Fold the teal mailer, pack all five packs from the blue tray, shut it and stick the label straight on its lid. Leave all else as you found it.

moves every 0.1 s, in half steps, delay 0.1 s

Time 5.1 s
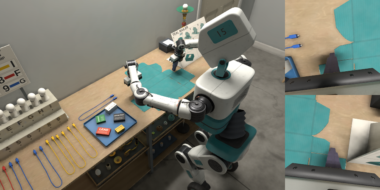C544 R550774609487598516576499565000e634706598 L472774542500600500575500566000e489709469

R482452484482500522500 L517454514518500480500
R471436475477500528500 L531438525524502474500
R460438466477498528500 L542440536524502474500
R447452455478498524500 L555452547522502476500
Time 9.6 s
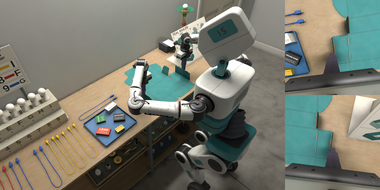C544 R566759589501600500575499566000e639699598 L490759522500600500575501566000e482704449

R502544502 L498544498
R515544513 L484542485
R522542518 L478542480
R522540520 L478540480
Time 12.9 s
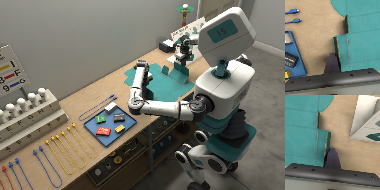C544 R568762591500600500575500566000e642701598 L488762521500600500575500566000e481705446

R574510477 L513510424
R565510443 L547510429
R557510426 L566510433
R549514423 L571514441
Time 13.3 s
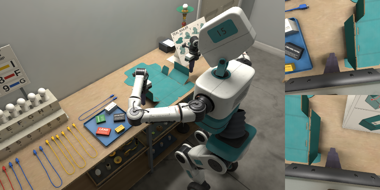C544 R584764587499600500575500566000e658703597 L490764504500600501575500566000e481707430

R521528426 L573528471
R491540433e467508507 L568538499
R486530459 L543530508
L515510505
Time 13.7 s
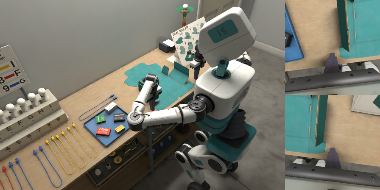C544 R589770571500600501575500566000e659704597 L505770497500600500575500566000e481709426

R500500498
hold
R498502500 L500502500
R498512500 L500512502
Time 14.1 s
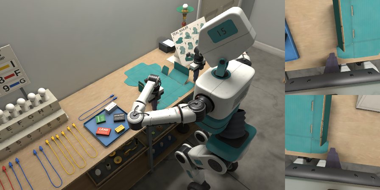C544 R588771569500600500575500566000e658705597 L507771498500600500575500566000e481710427

R496522500500498500500 L502522504
R492518497 L507516507
R489506491 L509506509
R487502487 L511502511
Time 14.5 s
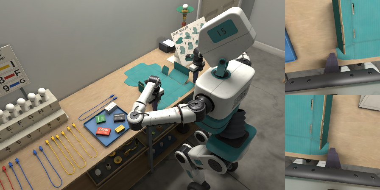C544 R587774569500600500575500567000e657706597 L507774499500600500575500566000e481711428

R487498489498500502500 L513498513502500498500e499494514
R489478491491500511500 L515478513509500489500
R483452486482500520500 L518454516518500480500
R471438475476500526500 L529440525524500474500
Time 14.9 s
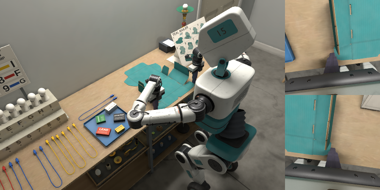C544 R585773568498600498575502566000e656706597 L509772500502600501575497566000e481710429

R462440466477500528500 L540440534526502473500
R449450455478500526500 L553452547524502476500
R441466450482500520500 L561468552518500480500
R441482450489500511500e451494509 L559482552511500487500
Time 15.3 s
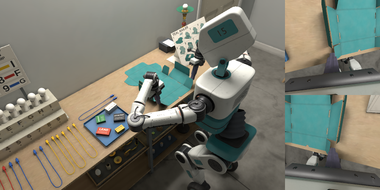C544 R578760561480597483572526564000e662704596 L516760506519597517573474564000e482709424

R443500449e431494511 L557500551504500496500
R447524453504500498500e417502510 L551526547498500502500
R456546462507500493500e412510505 L544546540493500507500
R469558473509500491500e428512501 L531558527491500509500
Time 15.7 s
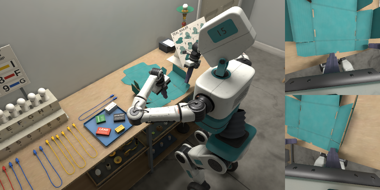C544 R566760550478595480571530563000e648704598 L528760517523595520571469563000e481710437

R483558486507500491500 L517558514493500511500e507508546
R493536493 L507536505497500506500e504506520
R498512498502500500500 L502510502e500498502
L500502500e500500498
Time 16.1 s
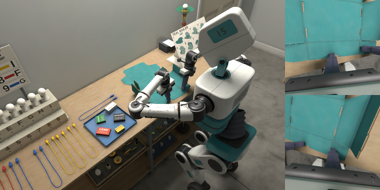C544 R561771547484597485573523565000e636706598 L533771521517597515573478564000e482713448

hold
R496500498500502500500 L494500499
R481500490502508498500 L467500493498508502500
R462500480504514496500 L436500486496514504500
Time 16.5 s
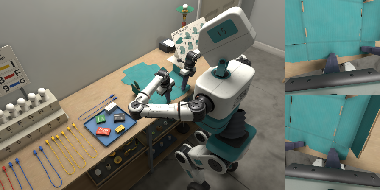C544 R561771546483597485573522564000e635706598 L532771521517597515573477564000e482713447

R451500475504516496500 L424498481496516504500
R455502476504516496500 L428500481497516506500
R473510487504510498500 L455510490496510504500
R492518497 L486518497
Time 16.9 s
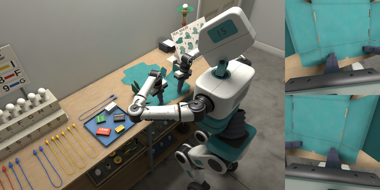C544 R552771542485598490581518556000e621705595 L518771518515598511581482556000e481712440

R509514505 L512512501
R519504510 L526506503
R534506519500492498500 L543506506500492500500
R543506526500484498500 L557506506500484500500
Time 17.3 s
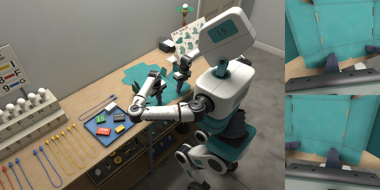C544 R552773542485598491581518555000e622706595 L518773517514599510582483555000e481712441

R547506530500480498500 L563506506500480498500
R543506526500480498500 L557500504500482498500
R528506515500488498500 L521474490502488498500
R515506507 L481446472504496496500
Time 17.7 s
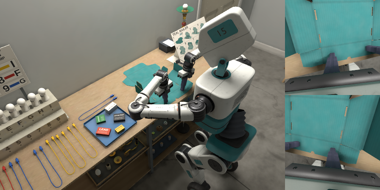C544 R561773547486598488574518565000e632706597 L529773519513599511574483565000e482713447

L447450451503500494500
L429474437503500494500
L423492429504500496500
L423506429
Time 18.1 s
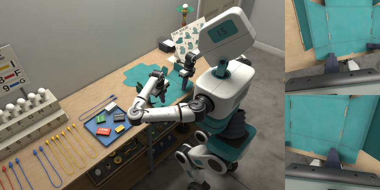C544 R562773548487598488573518566000e634706598 L520764509516598514572479566000e481710431

L440534446e516502420
L460556466e513508448
L480544484e506508479
hold
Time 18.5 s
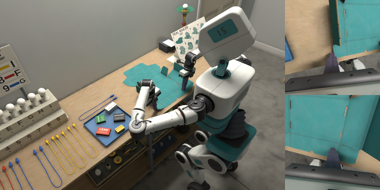C544 R562773548487598488573518566000e634706598 L507770497517597516572477566000e484710413

L498500500
hold
hold
R502506500 L497504508496504504500
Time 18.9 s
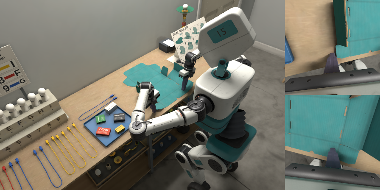C544 R562773548487598488573517566000e634706598 L506772496516597515572478566000e484711412

R502508500 L491506515493508507500
L494504517495506507500
L501498512500502502500
L507484511509500489500
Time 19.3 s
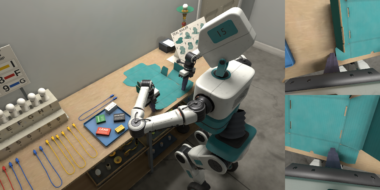C544 R562773548487598488573517566000e634707598 L505773499513598511575482564000e483711417

R502508502500498500500 L514468515516500480500
L524456522518500478500
L535450531514500483500
L548454541
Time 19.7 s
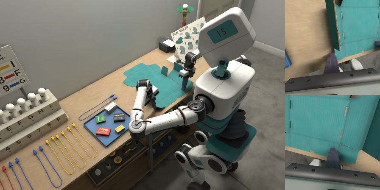C544 R562773548487598488572517567000e634707598 L508767502524595520572468561000e484711414

L557464549498500502500
L555482549
L551500545496500504500
L546520542495500507500
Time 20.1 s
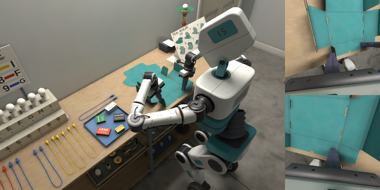C544 R562773548487598488572518567000e634707598 L519759511526594522572466561000e481710426

R504500502 L544536538493500509500e499502574
R513470511498502502500 L533552527491500509500e502504562
R526438524496502504500 L518558516493500509500e504514544
R546438542493504509500 L509544507497500506500
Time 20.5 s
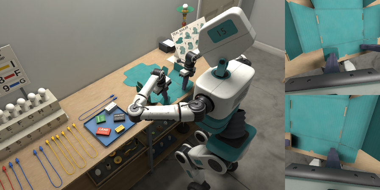C544 R564771549487598488573518566000e636705598 L528766519520597516574474563000e481710441

R564460556491504511500 L502522502
R577484565491504507500 L500508500
R575502565494502503500
R555536547
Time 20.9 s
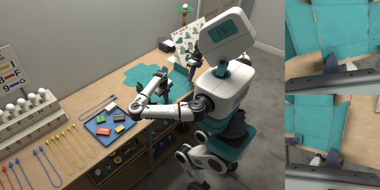C544 R576761560479596483573527563000e661704596 L529772520517597515574477563000e482712444

R529562525500500500500
R498548498498500502500
R476516480496500504500
R474492478497500506500
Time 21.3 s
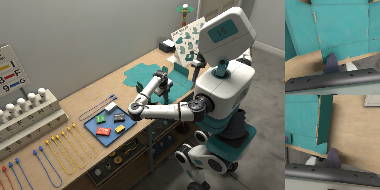C544 R583770566478596481573529562000e672707593 L529772520517597515574477563000e482712444

R481478486495500507500
R476466480493500509500e490486503 L502508500
R465458471495500507500
R454458462498500500500
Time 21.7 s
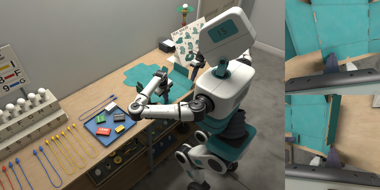C544 R578766562473594477571535561000e670706594 L529772520517597515574478563000e482712444

R447466455504500496500
R448484457504500496500
R454500460504500496500
R456520464505500493500
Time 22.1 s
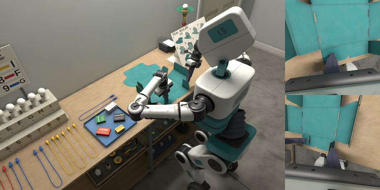C544 R568759553475594478572533561000e653704597 L529772520517597515574477563000e482712444

R456536464507500493500e416498500
R467552473507500491500
R480558484507500491500
R491546493
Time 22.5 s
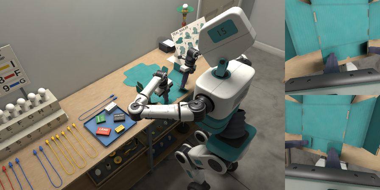C544 R559766546481597483573526563000e635704598 L529772520517597515574477563000e482712444

R500524498502500498500 L504508498
R510508501500496500500 L514508497500496500500
R518506502500494500500 L523508494498492498500
L522508496
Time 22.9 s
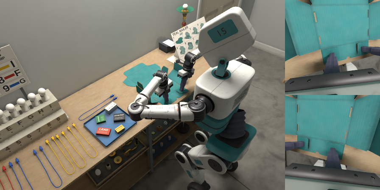C544 R559772545483597485573523564000e632706597 L530772520516597516573478564000e482712444

R506506501500498498500
hold
hold
R511488507504500496500 L490470483493502507500
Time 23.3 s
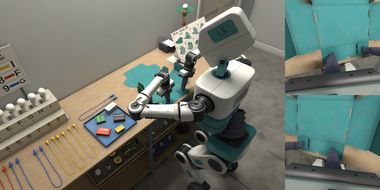C544 R560772545483597485572523566000e634706598 L532772520516598515572478566000e482712446

R519470512507500491500 L473432471485502514500
R521458514509500491500 L459408472489500511500
R522458516509500489500 L458412482495500507500
R526466520509500489500 L468442521506500499500
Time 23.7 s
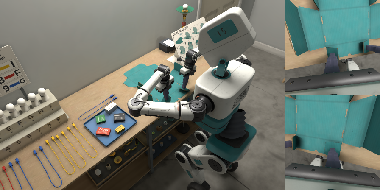C544 R563766547488599489573516566000e633702597 L527760515509599509573487567000e481705446

R530474523509500489500 L480472566515500492500
R537482525509500491500 L495500591519498490500
R539490524507500491500 L506516598521498492500e506518536
R542496516507500491500 L520530597519498492500e508520541
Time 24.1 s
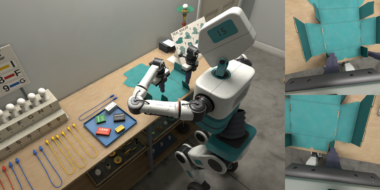C544 R570760552495600496574506567000e635697597 L522752526513598517572479566000e482703449

R544500502505500493500e520490500 L527538594519498492500
R543504486504500496500e520492502 L531544591517498492500
R535508472e506496499 L531546587518496494500
R525514463 L525558572516496494500
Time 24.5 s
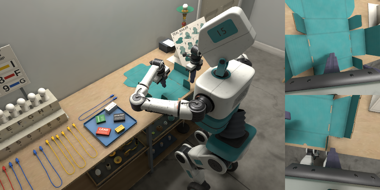C544 R579760552499600500574500567000e640696598 L527759546518594530570466563000e484708459

R510516463 L519562550512498495500
R489516467 L511558527
R470514477 L505548510
R468508497 L500528500
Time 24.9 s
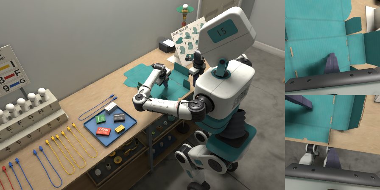C544 R581763545500600501574500567000e635696597 L531772558521591536568460562000e487716464

R474500517 L500522498
R475482529
R469464535
R458458546
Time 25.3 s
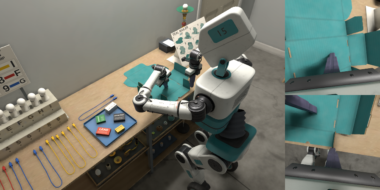C544 R576762546501600500574500567000e631696597 L531772558521590538568459561000e487717464

R449462555
R444476560
R446492562e488494497
R446510564e486500497 L504522496
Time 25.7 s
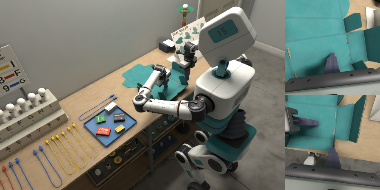C544 R567754556501600499574500567000e629694596 L531773558521590539568458561000e487717464

R448522563
R452528559
R457526551
R473514533
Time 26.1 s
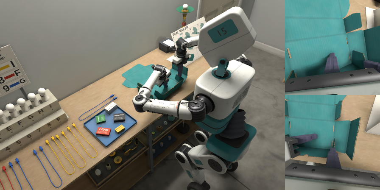C544 R556756568501600500574500567000e625695595 L531773558521590538568459561000e487717464

R487510515
hold
hold
hold
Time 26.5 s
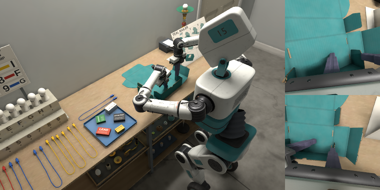C544 R552757572501600500574500567000e623695595 L531773558520590538568459561000e487717464

R476474526502500504500
R453446551505498506500
R434454567509496509500
R425482574513494513500
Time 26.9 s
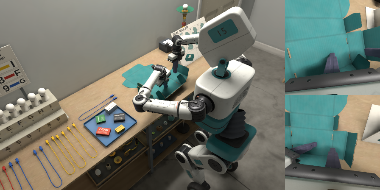C544 R547751577499600501574500568000e621693594 L531773558521590538568459561000e487717464

R420496580516494515500
R420500580516494517500
R418504581513496513500
R421512578509498509500
